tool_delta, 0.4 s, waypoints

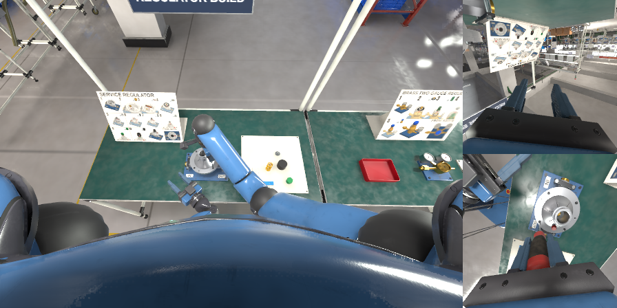R -93 705 348, 0 100 0, -45 0 89, 30. L -251 767 258, -75 -3 66, -64 -22 -74, 49. Base. Camera 942, 0 89 45, 100 0 0

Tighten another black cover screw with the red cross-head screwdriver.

R501502499500500398471 L500500500 B500500500
